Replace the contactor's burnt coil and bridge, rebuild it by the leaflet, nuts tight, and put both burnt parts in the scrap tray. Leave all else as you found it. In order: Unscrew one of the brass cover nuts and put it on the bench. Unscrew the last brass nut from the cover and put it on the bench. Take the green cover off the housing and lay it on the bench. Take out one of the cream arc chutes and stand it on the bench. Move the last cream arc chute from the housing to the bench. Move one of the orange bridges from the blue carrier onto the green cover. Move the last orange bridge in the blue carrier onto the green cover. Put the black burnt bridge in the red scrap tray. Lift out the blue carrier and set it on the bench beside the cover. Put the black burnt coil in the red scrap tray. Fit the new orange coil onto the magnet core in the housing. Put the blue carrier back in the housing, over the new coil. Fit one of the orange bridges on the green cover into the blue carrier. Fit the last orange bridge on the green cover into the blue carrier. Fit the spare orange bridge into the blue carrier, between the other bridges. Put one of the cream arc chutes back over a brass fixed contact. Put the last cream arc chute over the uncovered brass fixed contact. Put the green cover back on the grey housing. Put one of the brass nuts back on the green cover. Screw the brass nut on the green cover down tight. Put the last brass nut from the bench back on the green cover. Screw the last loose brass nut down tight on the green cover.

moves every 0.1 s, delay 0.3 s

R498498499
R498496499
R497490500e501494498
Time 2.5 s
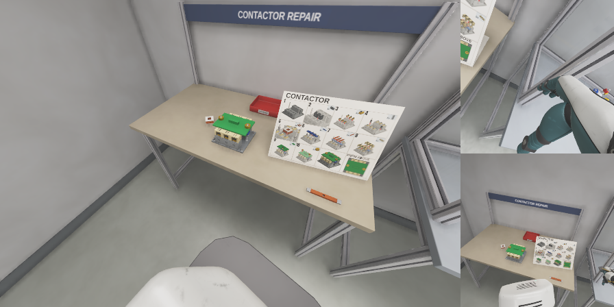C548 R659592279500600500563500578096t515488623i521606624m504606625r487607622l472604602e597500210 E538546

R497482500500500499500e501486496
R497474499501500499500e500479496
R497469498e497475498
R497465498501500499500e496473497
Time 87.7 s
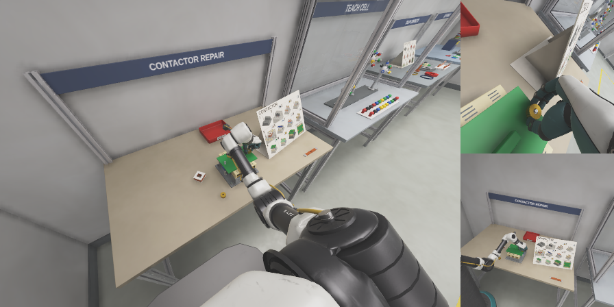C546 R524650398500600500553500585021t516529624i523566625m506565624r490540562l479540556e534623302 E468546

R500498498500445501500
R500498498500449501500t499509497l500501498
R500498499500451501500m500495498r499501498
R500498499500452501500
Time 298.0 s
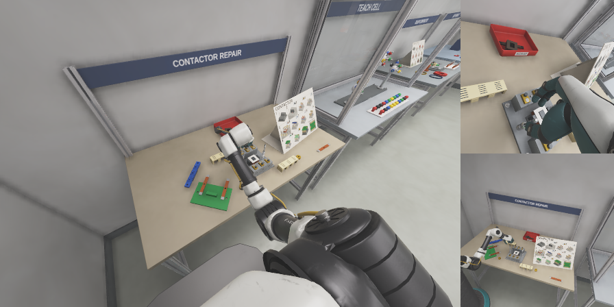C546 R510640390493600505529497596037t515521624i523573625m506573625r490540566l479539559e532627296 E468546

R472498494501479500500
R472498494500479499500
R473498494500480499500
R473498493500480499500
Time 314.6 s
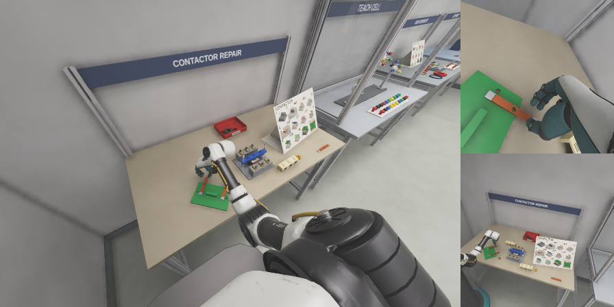C546 R467664368500600500403500524022t515528624i523565625m506565625r490540567l479539560e519627292 E468546

R499514498
R499510498
R500505498
R500501499
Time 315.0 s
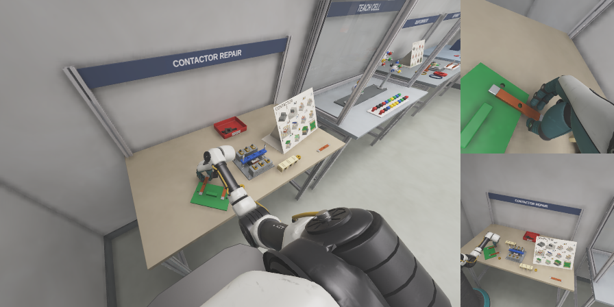C546 R467672368500600500403500524022t515528624i523565625m506565625r490540567l479539560e519628291 E468546

hold
hold
hold
Rt500505500i500495500m500495500
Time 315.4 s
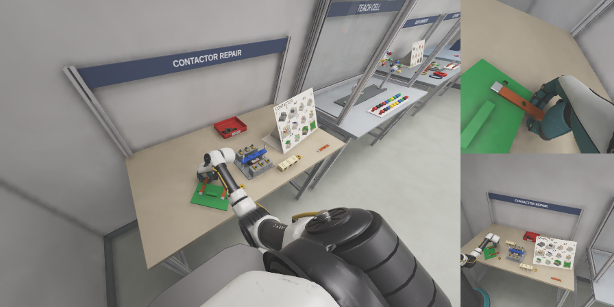C546 R467674368500600500403500524022t515528624i523565625m506565625r490540567l479539560e519628291 E468546

hold
Rt500505500i500495500m500495500
Rt500504500i500494500m500495500
Rt500501499i500498499m500499499r500500499
Rt500510497i499495498m500496498r500500498l500500498
Rt502519493i498492496m500493496r500500497
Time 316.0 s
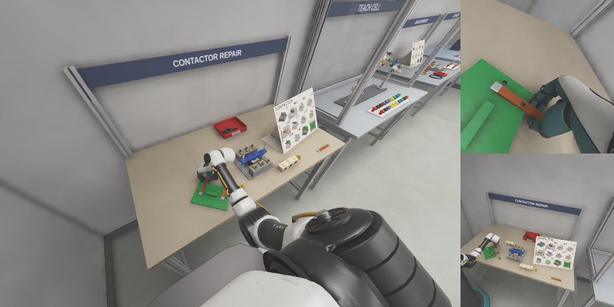C546 R467674368500600500403500524014t515532625i524561626m506561626r490540567l479539560e519628291 E468546

Rt502523491i498489496m500490495r500500497l501500497
Rt502522492r500500497
Rr500500497l501501497
Rr500500497
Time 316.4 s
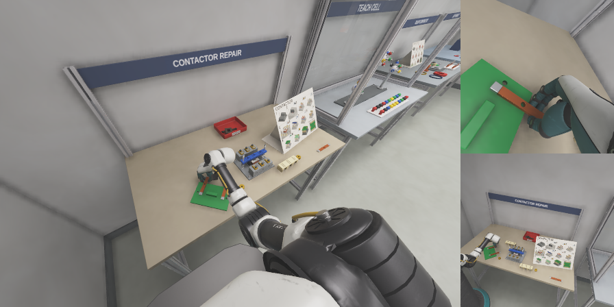C546 R467674368500600500403500524011t515533624i523560625m506560625r490540565l478539559e519628291 E468546

Rr500500497l500500498
R500495499r500500497l500500498
R500491499
R500487499r500501498l500501498
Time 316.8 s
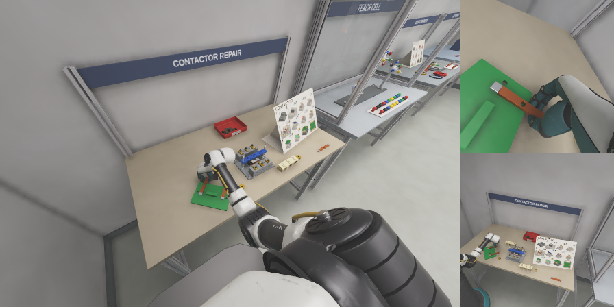C546 R467674368500600500403500524011t515534624i523560625m507559625r490540561l479540555e519628291 E468546

R500485499
R499483499
R499482499r499501499l500501499
R499484499
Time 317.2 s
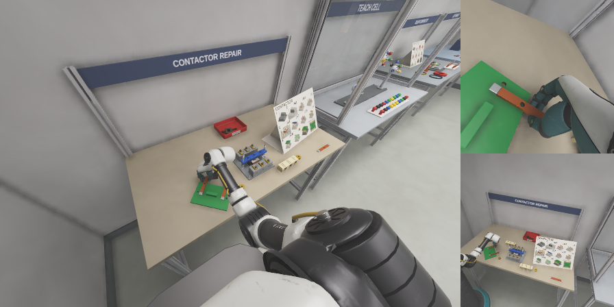C546 R467672368500600500403500524011t515534624i523560625m507559625r490540558l479540553e519628291 E468546

hold
Rt503521492r500501499l500500499
R500498498
hold
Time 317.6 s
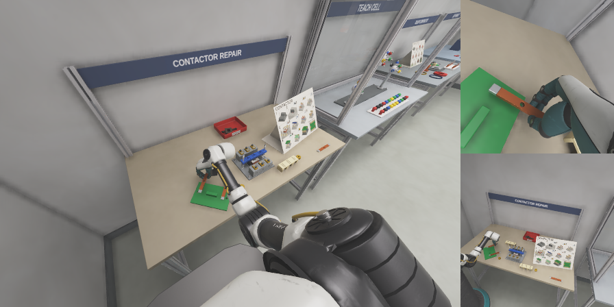C546 R467666368500600500403500524011t515534624i523560625m507559625r490541557l478542552e519628292 E468546

hold
hold
hold
R500486499
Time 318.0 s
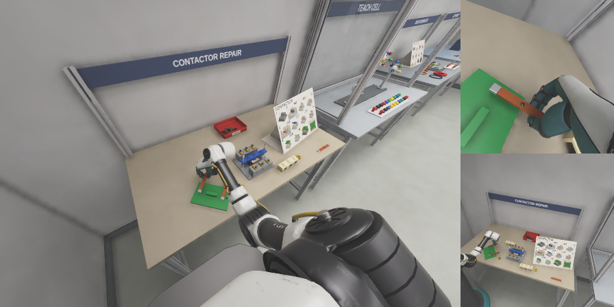C546 R467666368500600500403500524010t516534624i523560625m507559624r490542556l478542551e519628292 E468546

R500473499
R500460499
R500455499
R504454501
R508459502500501500500
R511472502499506500500
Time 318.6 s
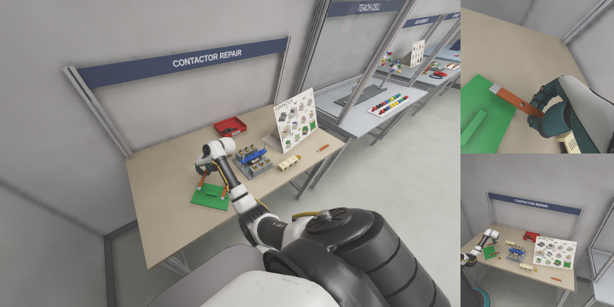C546 R467657368500600500403500524010t516534624i523560625m507559624r490542556l478542551e519627293 E468546

R512483502499512501500
R512492502499516501500
R511494502500518501500
R512495503500520501500
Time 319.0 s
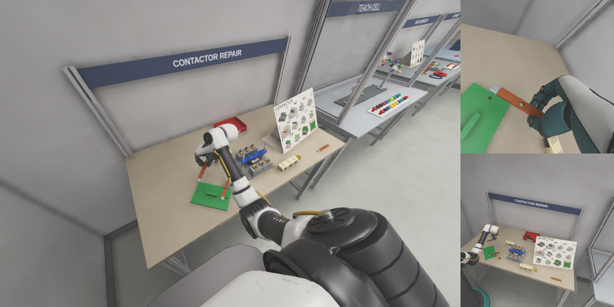C546 R470642369500600500404500527010t516534624i523560625m507559624r490542556l478542551e520625297 E468546

R514497503500520501500
R516498504500520501500
R518498504500520501500
R518498505500519501500
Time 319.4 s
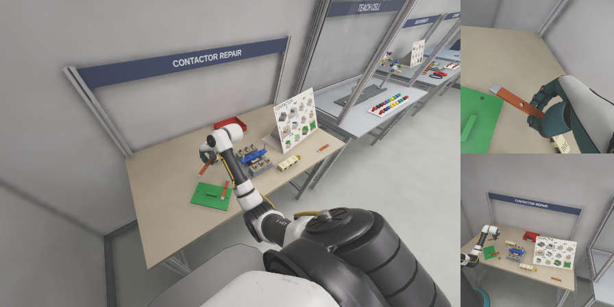C546 R475640370498600500413499549010t516534624i523560625m507559624r490542556l478542551e523627295 E468546

R517498504500519501500
R517498505500520501500
R517498504500520500500
R518498504499520500500t501521492m498491497r500501500
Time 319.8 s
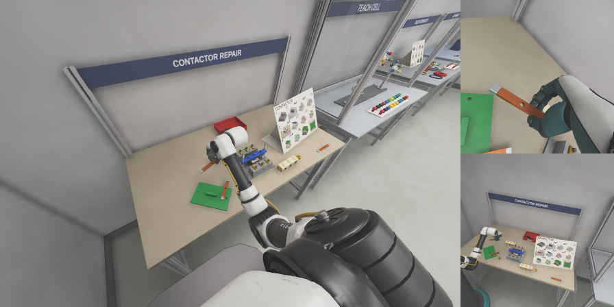C546 R482640372497600500430497571010t516534624i523560625m507559624r490542556l478542551e528629291 E468546

R518498504500519501500
R518498505500519501500
R517498505500519501500
R517498505500520501500
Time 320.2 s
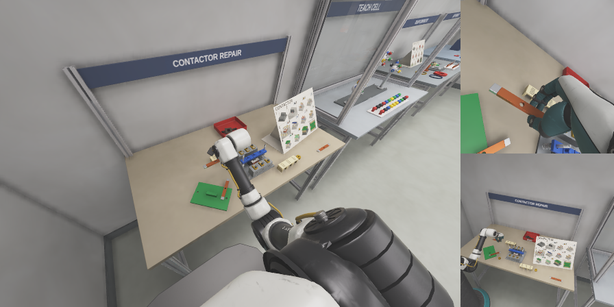C546 R489640375496600501452497588011t516534624i523560625m507559625r490542556l478542551e530630289 E468546

R517498504500520501500
R518498504500520500500
R518498504499520500500
R517499504499520501500
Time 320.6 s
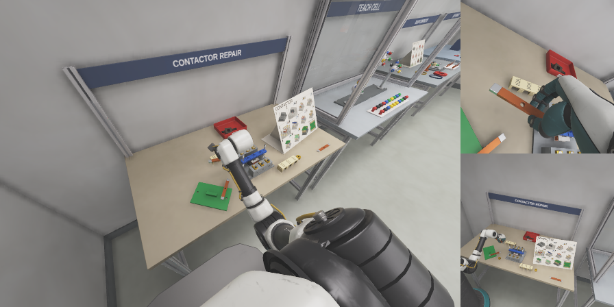C546 R496640377494600502477497597010t515534624i523560625m505559625r490543556l478542551e532631288 E468546

R517498505500520501500
R517498505500519501500
R517497505500519501500
R517497504500519501500
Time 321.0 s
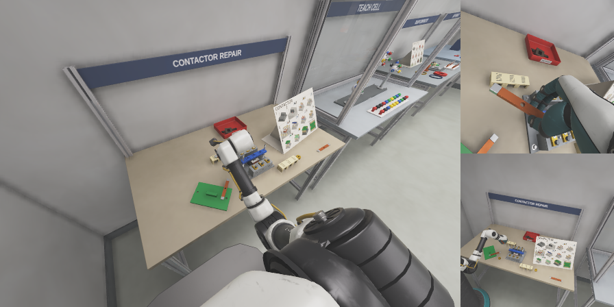C546 R503640379494600503505498600010t515534624i523560625m505559625r490543556l478542551e532631288 E468546

R518498504500520500500
R518498504500520500500
R517498505500520501500
R516498505500519501500
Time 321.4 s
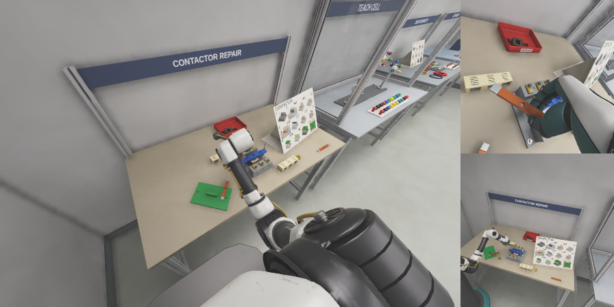C546 R510640382493600505532498595010t515534624i523560625m505559625r490543556l478542551e533630290 E468546

R515498504499519501500
R513498503500520501500
R511499502500520501500
R508500501500519500500
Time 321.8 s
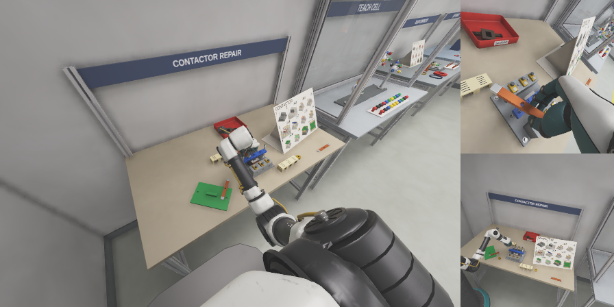C546 R518640384493600506556499583010t515534624i523560625m505559625r490543556l478542551e533628293 E468546

R508502501499518500500
R511509503500512500500
R515518504
R512524502
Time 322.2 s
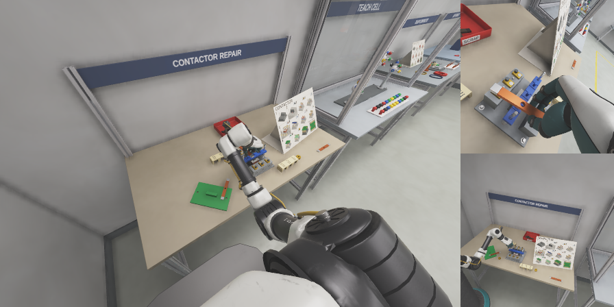C546 R522640385494600507577500564010t515534624i523560625m505559625r490543556l478542551e531626297 E468546

R506524499
R501515498
hold
hold
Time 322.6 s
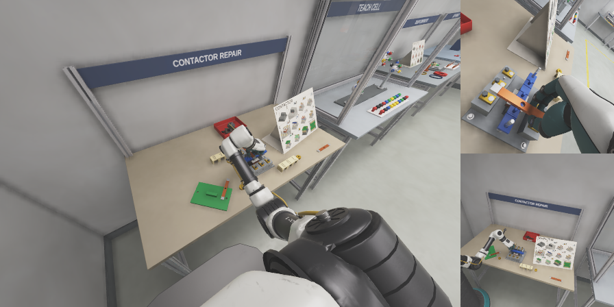C546 R527647387495600508583500556010t515534624i523560625m505559625r490543556l478542551e534626297 E469546

hold
hold
R499500500
R499502500
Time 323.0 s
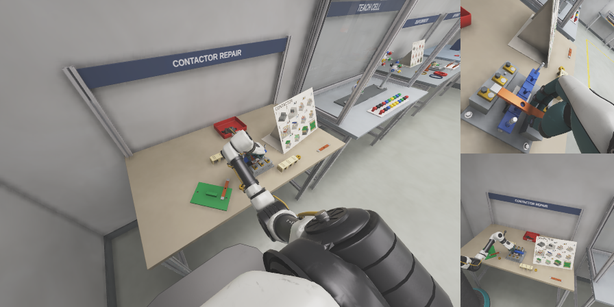C546 R528652387495600508583500556010t515534624i523560625m505559625r490543556l478542551e534627295 E468546

R499503499
R499503499
R499505499
R499506499
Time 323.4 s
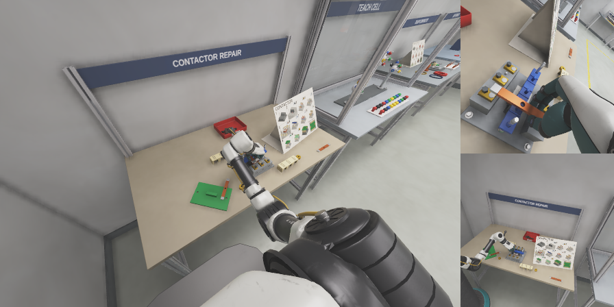C546 R528653387495600508583500556010t515534624i523560625m505559625r490543556l478542551e534627296 E468546

R500508498
R500508498
R499505499
R499500499
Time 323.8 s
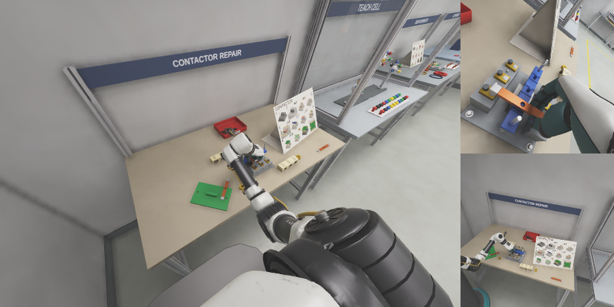C546 R527656387495600508583500556010t515534624i523560625m505559625r490543556l478542551e534627295 E468546

hold
hold
hold
R500498499t500510497i499494498m500495498
Rt500501500i500499500m500499500
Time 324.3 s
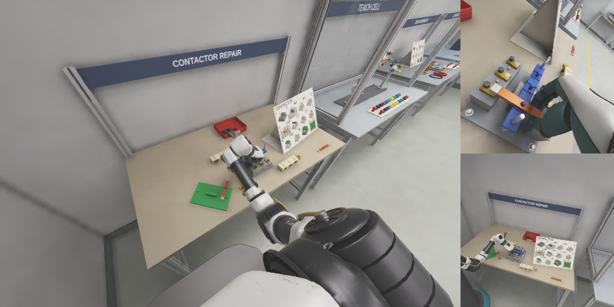C546 R527658387495600508583500556010t515534624i523560625m505559625r490543556l478542551e534628294 E468546

Rt500498500i500502500m500502500
Rt500497500i500504500m500504500
hold
hold
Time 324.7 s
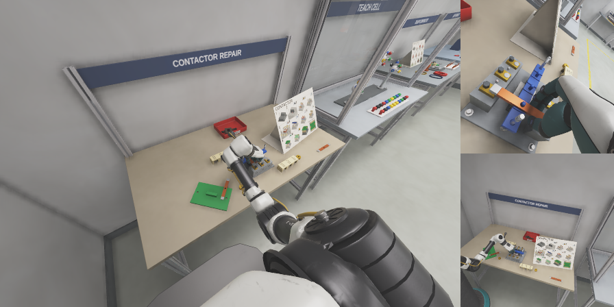C546 R527658387495600508583500556013t515532624i523560626m505560625r490543556l478542551e534628294 E468546

Ri500501500m500502500r500498503l500499503
Rt500499500i500501500r500497504
Rm501501500r500498506l501498506
Rr500500504l501500504
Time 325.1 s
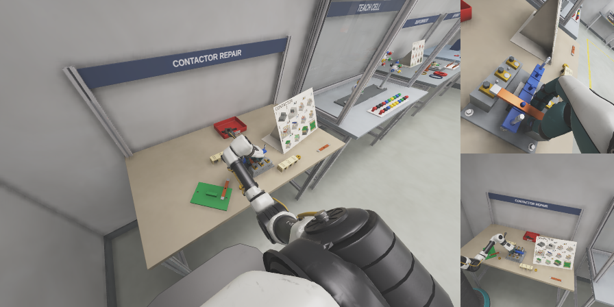C546 R527658387494600508583500556019t515530624i523564626m505563625r490543556l478542551e534628294 E468546

R499495499r500500503l500500503
R499488499r500500502l500500502
R499481499r500500502
R500476499r500500502
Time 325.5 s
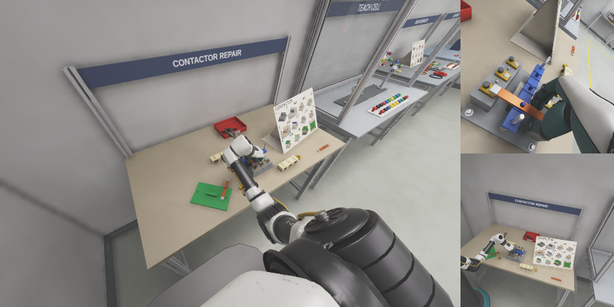C546 R528658387494600508583500556020t515529624i523565626m506565625r490541562l478540557e534628294 E468546

R500479499r500500502l501500501
hold
hold
Rl500499501
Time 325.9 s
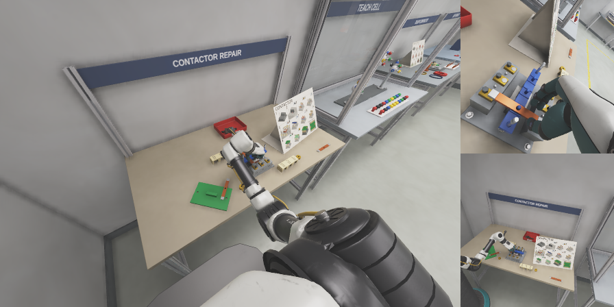C546 R528651387494600508583500556020t515529624i523565626m506565625r490540565l478540558e534627296 E468546

hold
R499496498t500499500i500501500m500501500
R499487498
R499477498
R496475496
R493479494500499500500
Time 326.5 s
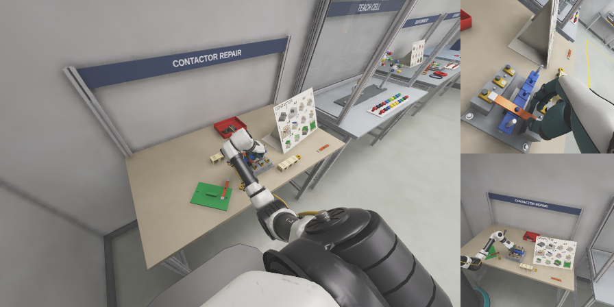C546 R527650387494600508583500556021t515529624i523565626m506565625r490540566l479539560e534627296 E468546

R492487493500493500500
R494492494500486499500
R495497494500482499500
R495497495500481499500
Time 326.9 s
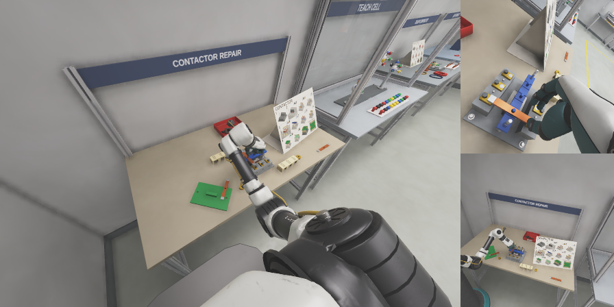C546 R526642386494600508583500556022t515528624i523566626m506565625r490540566l479539560e532626298 E468546

R494498494501481499500
R492497493501482499500
R490498492500482499500
R490498492500482499500
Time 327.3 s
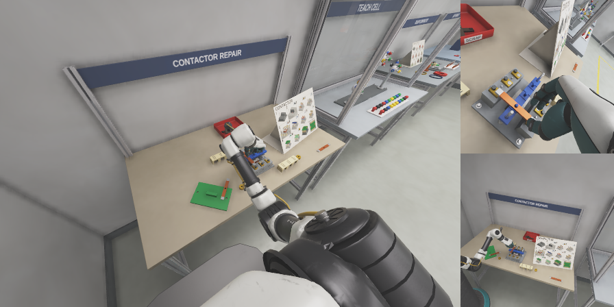C546 R524640384494600506569499573022t515528624i523566626m506565625r490540566l479539560e536627295 E468546

R490498492500482500500
R491499492500482500500
R491498492501482499500
R491499492501482499500
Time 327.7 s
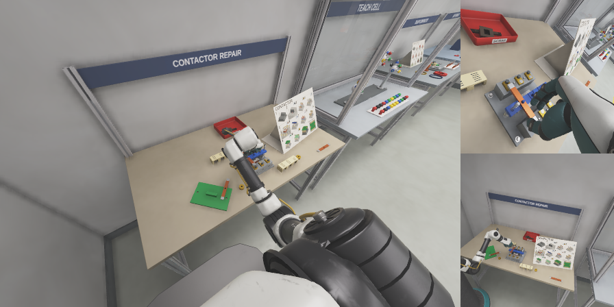C546 R521640382494600505548498588022t515528624i523566626m506565625r490540566l479539560e540629292 E468546

R490498492500482500500
R490498492500482500500
R490498493500482499500
R490499492500482499500
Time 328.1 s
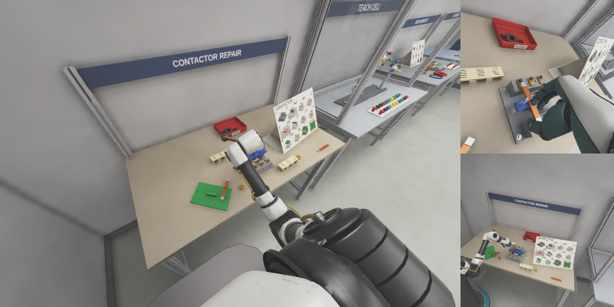C546 R517640379494600505525497597022t515528624i523566626m506565625r490540566l479539560e544630288 E468546

R490499492500482499500
R490498492501482500500
R490498492501482500500
R490498492500482499500
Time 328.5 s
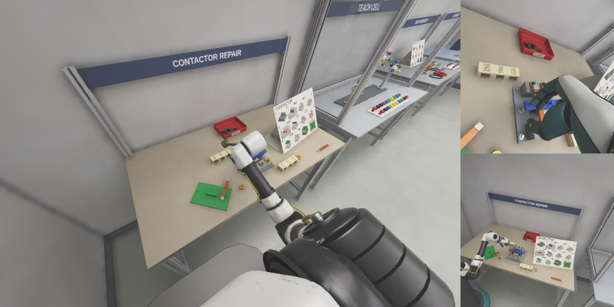C546 R513640376494600503500497600022t515528624i523566626m506565625r490540566l479539560e549629287 E468546

R490499492500482499500
R490498493500482499500
R490498492500482499500
R490498492500482500500
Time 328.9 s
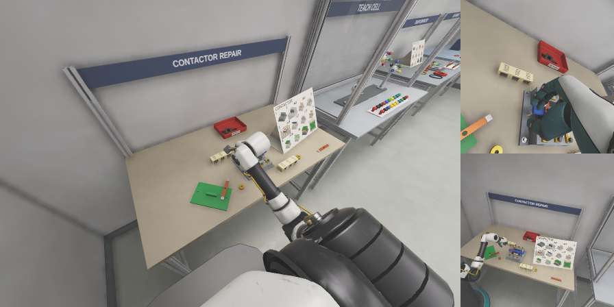C546 R510640373495600502475497597022t515528624i523566626m506565625r490540566l479539560e554628287 E468546

R490499492500482500500
R491499492500482500500
R490499492501482499500
R490498493501482499500
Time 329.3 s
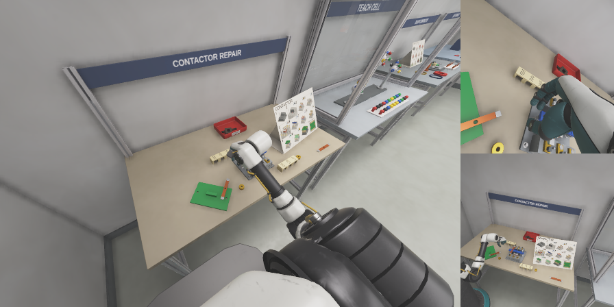C546 R506640370496600501451497587022t515528624i523566626m506565625r490540566l479539560e558627288 E468546

R490498493500482499500
R491499493500482499500
R492500494500482499500
R492500494500482500500
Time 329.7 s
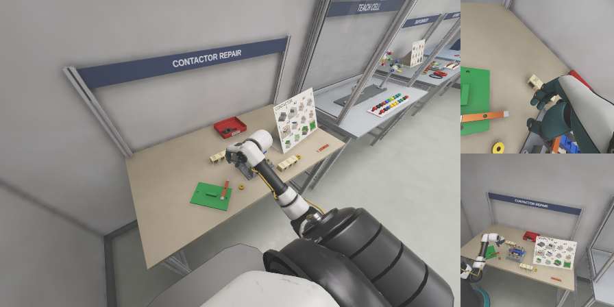C546 R502640368497600501431497572022t515528624i523566626m506565625r490540566l479539560e560625290 E468546

R493500494500483500500
R493501494500483499500
R494501495500482499500
R493502496500483499500
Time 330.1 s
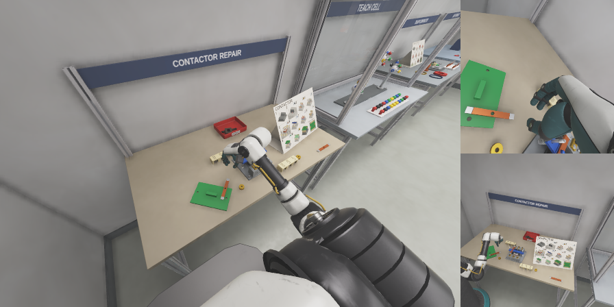C546 R499640365498600500415498553022t515528624i523566626m506565625r490540566l479539560e561623293 E468546

R493506495500487499500
R491511493500492500500
R492521493
R494530495
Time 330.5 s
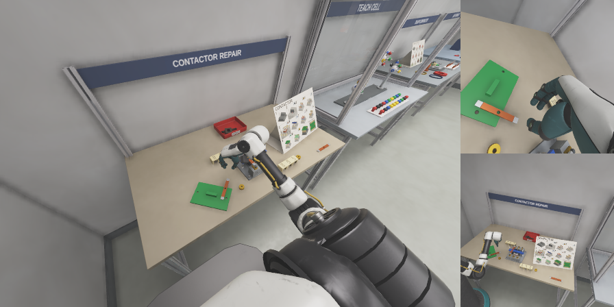C546 R497641364500600500405500530022t515528624i523566626m506565625r490540566l479539560e559622296 E468546

R497536496
R498536498
R499531499
R499523499
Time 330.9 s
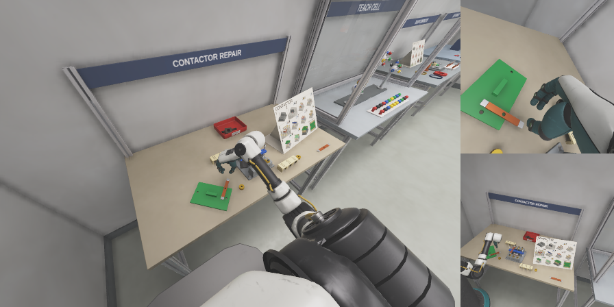C546 R494649362500600500403500524022t515528624i523566626m506565625r490540566l479539560e554626292 E468546

R499512499
hold
hold
hold
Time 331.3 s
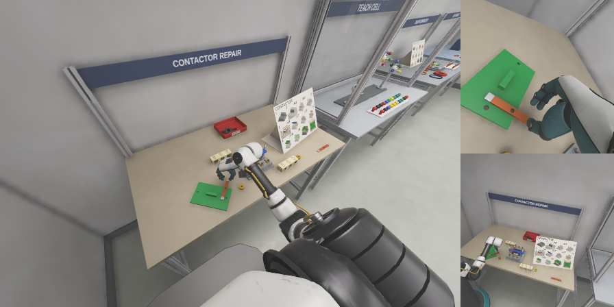C546 R494662361499600500403500524022t515528624i523566626m506565625r490540566l479539560e551629288 E468546

R500507499
R501516499500501499500
R500521499
R499518499
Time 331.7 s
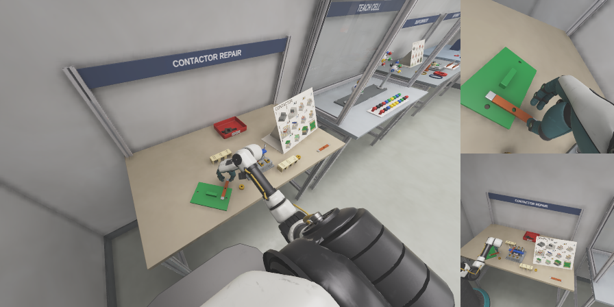C546 R494664361499600500403499524022t515528624i523566626m506565625r490540566l479539560e551629287 E468546

R499514499
R500510499
R500505499
hold
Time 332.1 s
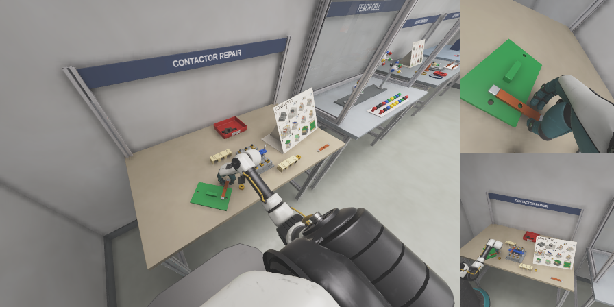C546 R494672361500600500403500525022t515528624i523566626m506565625r490540566l479539560e549630286 E468546

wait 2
Rt500505500i500495500m500495500
hold
Ri500494500m500495500
Rt500504500i500494500m500494500
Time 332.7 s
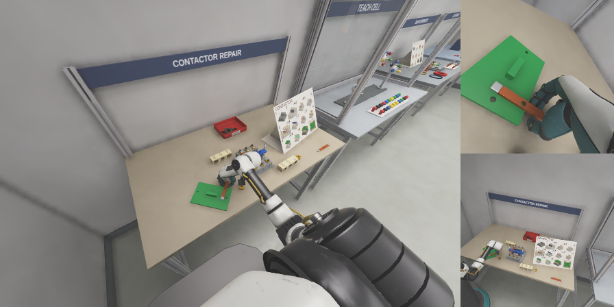C546 R494674361500600500403500525022t515528624i523566626m506565625r490540566l479539560e549630285 E468546

Rt500503499i500497499m500498499
Rt501512496i499495497m499495497r500500498l500501498
Rt502521492i498491496m499492495r500500497l501500497
Rt503522491i498489496m499491495l501501497
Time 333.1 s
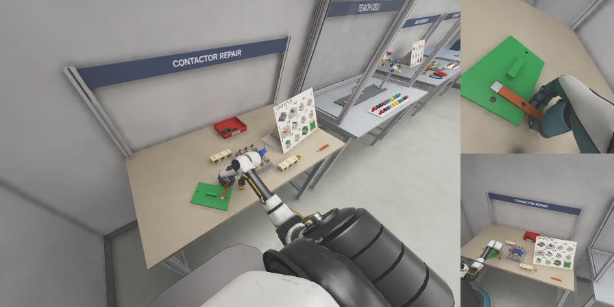C546 R494674361500600500403500525013t515532625i524560626m506560626r490540566l479539560e549630285 E468546

Rt503521492m500490495r500500497l501501497
Rr500500497
Rt502520493r500500497l500500498
Rm499490496r500500497l500500498
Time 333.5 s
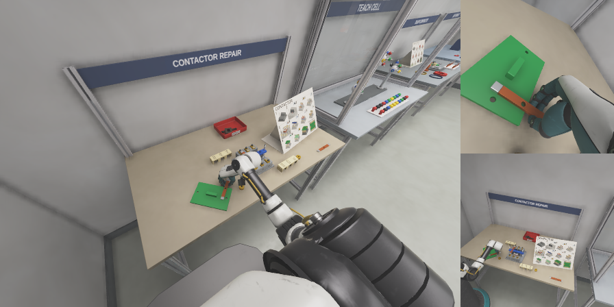C546 R494674361500600500403500525011t515534624i523560625m506560625r490540563l479539557e549630285 E468546

R499496499
R499492499r500501497l500501498
R499488499
R500485499
